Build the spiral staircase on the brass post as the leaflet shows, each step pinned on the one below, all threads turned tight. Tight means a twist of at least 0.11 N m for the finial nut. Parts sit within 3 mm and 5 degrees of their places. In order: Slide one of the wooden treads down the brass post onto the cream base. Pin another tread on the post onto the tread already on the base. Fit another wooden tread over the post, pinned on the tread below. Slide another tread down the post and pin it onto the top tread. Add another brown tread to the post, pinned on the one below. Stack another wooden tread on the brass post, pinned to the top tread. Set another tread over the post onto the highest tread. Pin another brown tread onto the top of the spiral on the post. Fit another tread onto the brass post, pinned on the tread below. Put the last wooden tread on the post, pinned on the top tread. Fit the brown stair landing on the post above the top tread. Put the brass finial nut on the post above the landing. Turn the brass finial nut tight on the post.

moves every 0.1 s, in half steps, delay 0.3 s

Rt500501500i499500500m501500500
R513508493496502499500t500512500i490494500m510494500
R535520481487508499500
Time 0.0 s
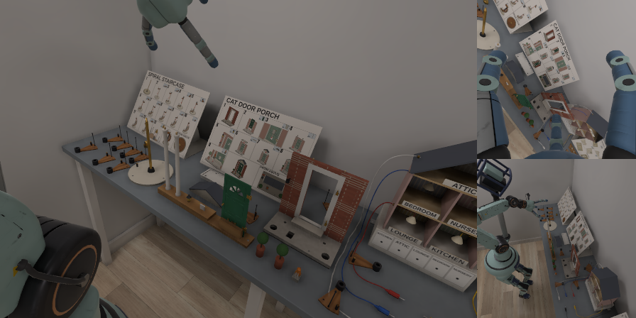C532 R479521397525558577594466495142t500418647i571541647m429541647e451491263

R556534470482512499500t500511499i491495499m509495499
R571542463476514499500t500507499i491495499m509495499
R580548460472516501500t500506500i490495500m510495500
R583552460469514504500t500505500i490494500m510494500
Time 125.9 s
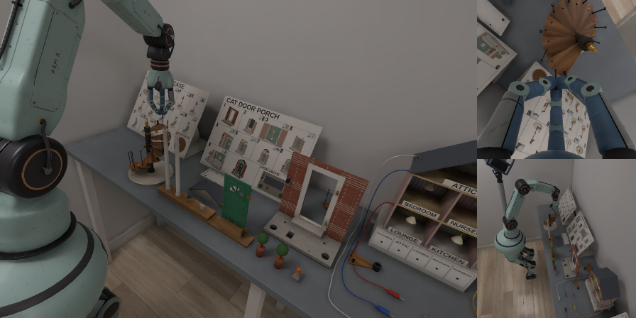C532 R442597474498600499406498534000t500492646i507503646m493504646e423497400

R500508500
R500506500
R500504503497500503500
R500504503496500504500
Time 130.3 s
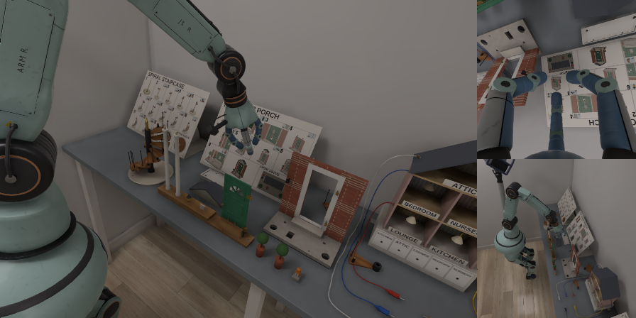C532 R523594414535592519489484598032t500476646i521512646m479512647e435490375

R531508477501508496500
hold
hold
hold
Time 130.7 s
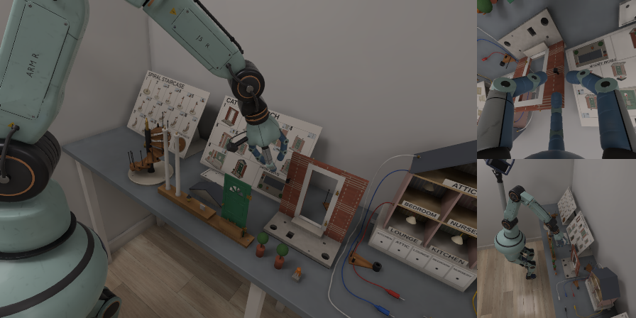C532 R537597403542589516502482598032t500476646i521512646m479512647e442493375

hold
B500498500
B500494500
B500489500
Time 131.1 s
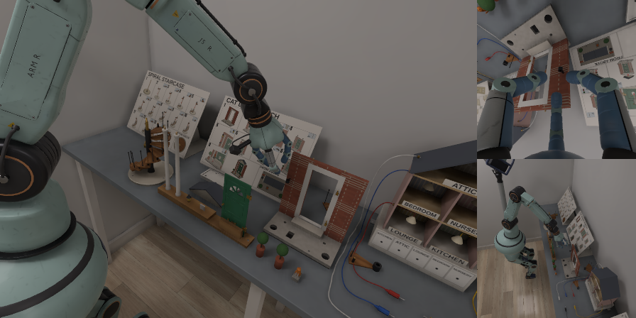C532 R538598403543589516503481598032t500476646i521512646m479512647e442493375

B500485500
B500481499
B500478499
B499475500
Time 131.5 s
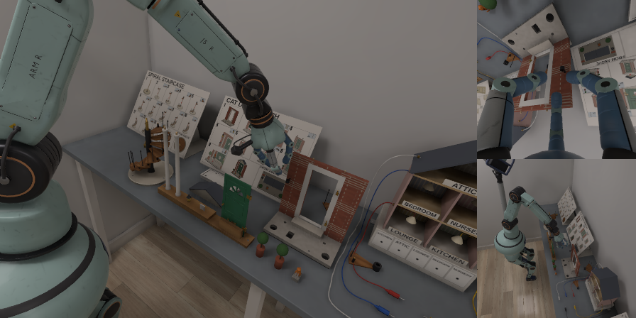C532 R540598401543589516502482598032t500476646i521512646m479512647e445493372

B499471500
R501500499 B500468499
B500467499
B500465499
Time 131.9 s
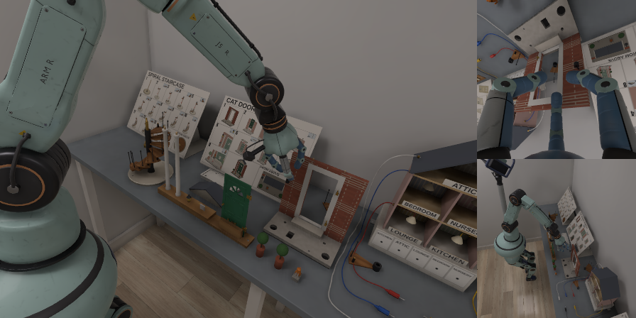C532 R548598395543589516503482598032t500476646i521512646m479512647e454493366

B500464499
B499462499
B499462500
B500462500
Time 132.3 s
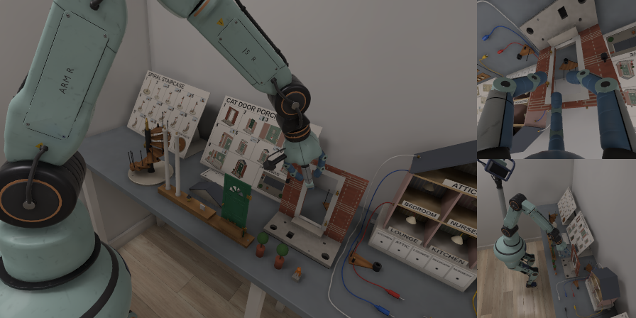C532 R561598387543589515503482598032t500476646i521512646m479512647e467493357

B500462499
B500463499
B499465499
B499467499
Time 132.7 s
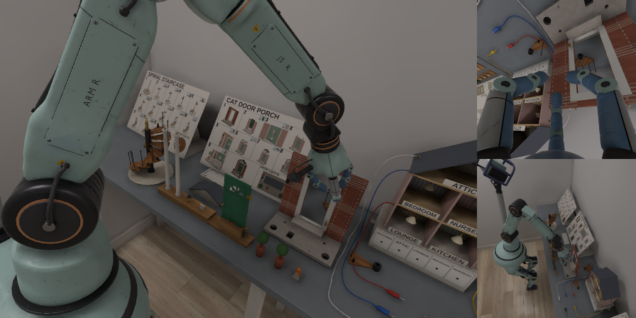C532 R574598377543589515503482598032t500476646i521512646m479512647e480493347

B500469499
B500473500
B500476500
B500479500
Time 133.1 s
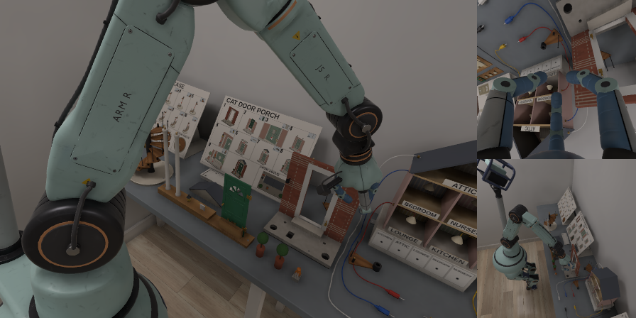C532 R587598367543589515503481598032t500476646i521512646m479512647e492493339

B500483499
B500487499
B500491500
B500495500
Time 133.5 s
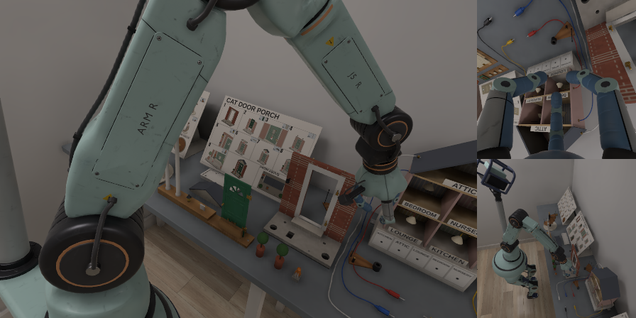C532 R595598361543589515503481598032t500476646i521512646m479512647e500493333

hold
hold
hold
R513520507499500507500
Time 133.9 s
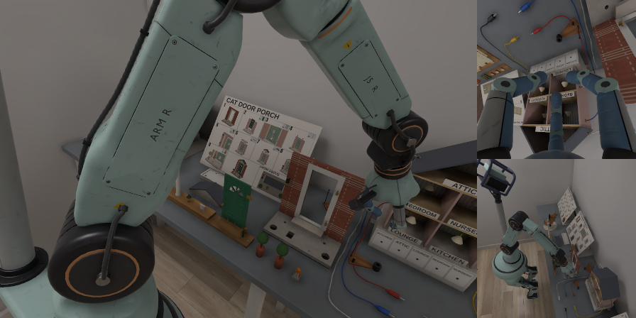C532 R598598359543589515504482598032t500476646i521512646m479512647e502493332

R530542512495500514500
R541560517492500523500
R544568520489500529500
R546572522488500533500
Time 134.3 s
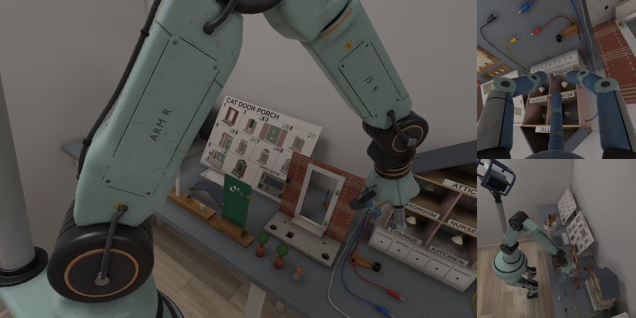C532 R599600360540591514504483598032t500476646i521512646m479512647e508496334

R546572522489500534500
R543574519489500531500
R537576516491498527500
R526568511495500517500
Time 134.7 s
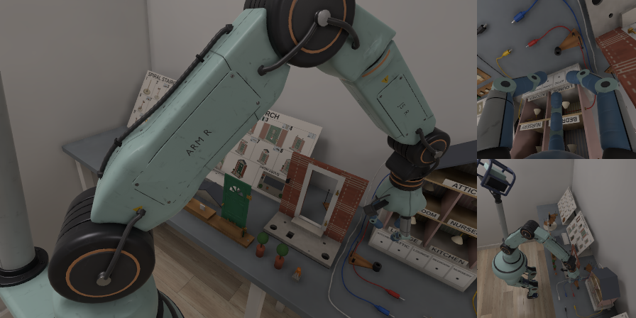C532 R608615365518598506507492599032t500476646i521512646m479512647e528513340

R513554507497500509500
R503528503
hold
hold
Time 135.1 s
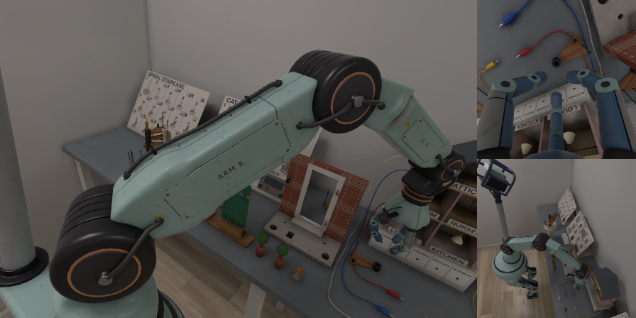C532 R614629368501600500507499600032t500476646i521512646m479512647e539529344

hold
R506506500
R507512501
R506518500501498501500
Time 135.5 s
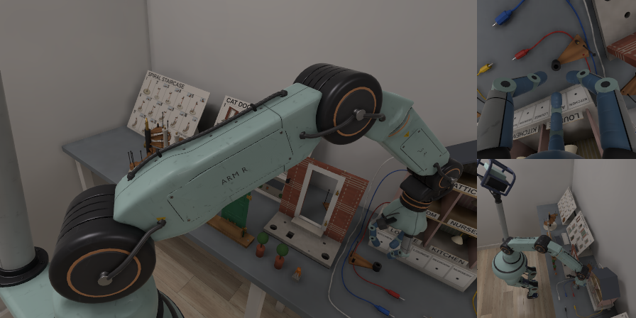C532 R615633368500600500507500600032t500476646i521512646m479512647e541532344

R503522500
R500530500
R500538500
R500546500
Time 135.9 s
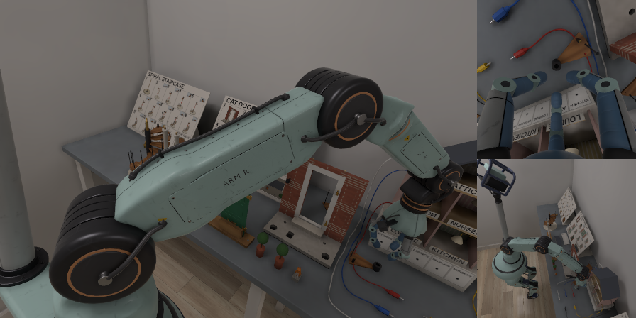C532 R616636368499600501506499600032t500476646i521512646m479512647e543535344

R500548500
R500540500
R500528500
R500518500
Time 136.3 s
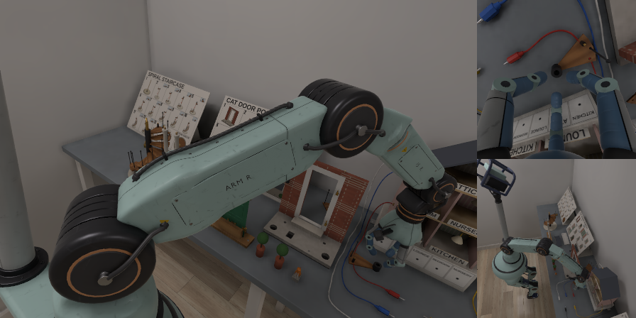C532 R616644368499600501506499600032t500476646i521512646m479512647e545540345

R499514501
R500508500
R500502500
hold
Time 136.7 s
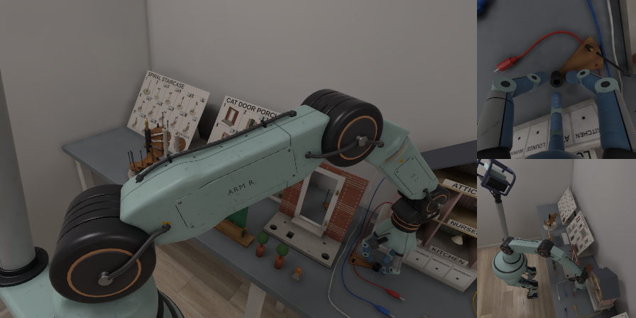C532 R616650368499600501506499600032t500476646i521512646m479512647e546542345

Rt500504500i496498500m504497500
hold
Rt500504500i496498500m504498500
Rt500504500i496498500m505498500
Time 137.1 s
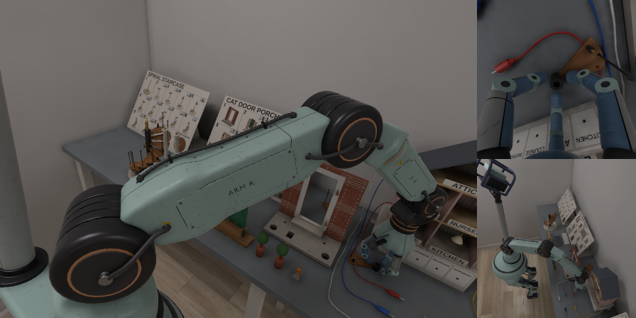C532 R616651368500600501506499600031t500477646i521512646m480512647e546543346

Rt500504500i496498500m505498500
Rt500504500i496498500m504497500
Rt500504500i496497500m505497500
Rt500502499i497498498m504498498
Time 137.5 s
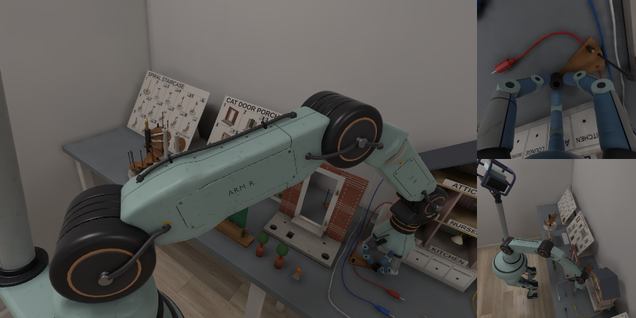C532 R616651368500600501506499600020t500482646i516509647m485509647e546543346

Rt500506497i492495495m509495495
Rt500510495i487492492m513492492
R500498500t500510495i486493493m513492492
R500490500
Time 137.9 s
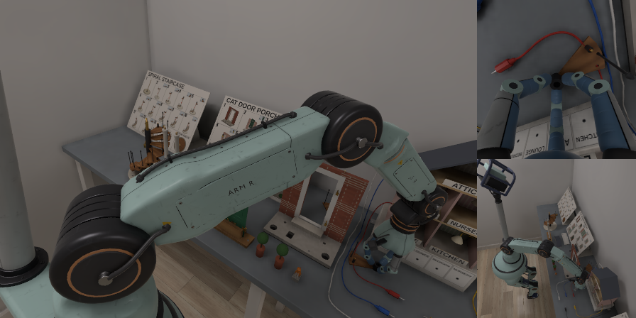C532 R616651368500600501506499600017t500483647i515508646m487508647e546543346

R500480500
R500466500
R500456500
R500444500
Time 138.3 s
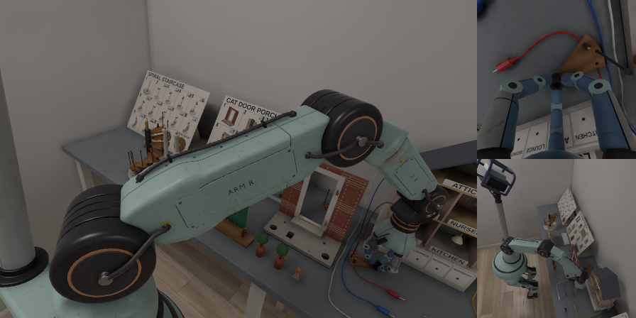C532 R616648368500600501506499600015t500484646i514508646m488508646e545541345

R500440500
R500448500
R501464499
R501484499
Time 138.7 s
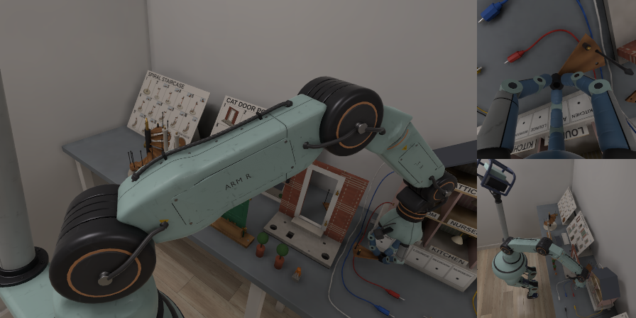C532 R616637368500600501506499600015t500484646i514508646m488508646e543535344

hold
R500500500
hold
R500494500
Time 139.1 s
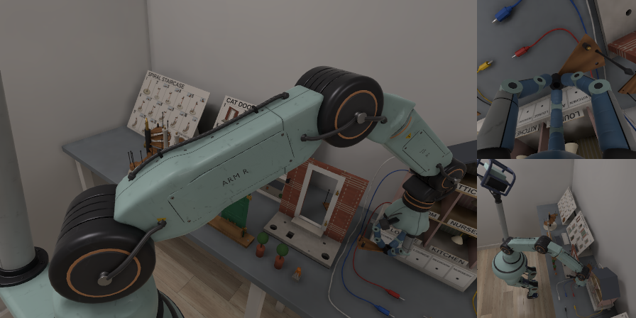C532 R616633368500600501506499600015t500484646i514508646m488508646e542533344

R500472500500504500500
R500444500500506500500
R500414500500508500500
R499396501500510500500
R497390500500512500500
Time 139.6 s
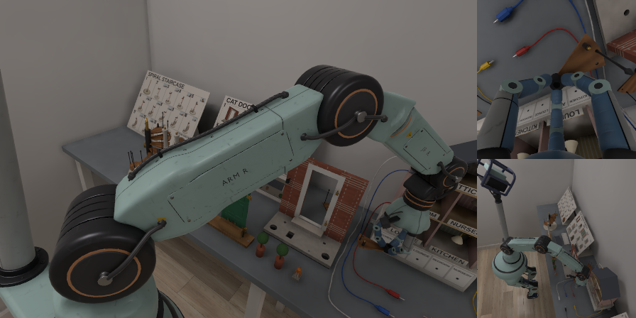C532 R616630368500600501507499600015t500484646i514508646m488508646e541532344

R496388502500512500500
R489390506500512500500
R480392512499514501500
R465400519499514501500i487494493m511492493
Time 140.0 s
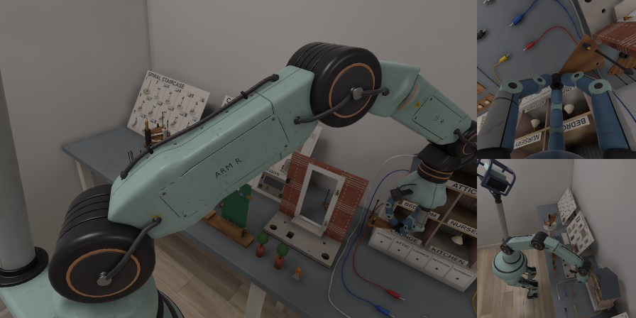C532 R616606368500600501516499599015t500484646i514508646m488508646e535522342

R451408525500514500500
R434420534500516500500
R420436543500516503500
R411456547500516503500
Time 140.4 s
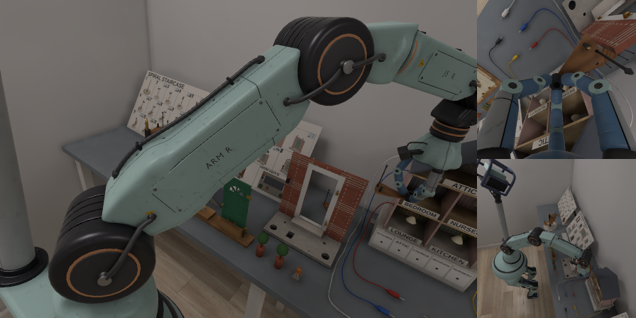C532 R610583371501600501526499597015t500484646i514508646m488507646e527513341

R405474550501518501500
R401488552500518500500
R401498552499518501500
R402504553500518503500
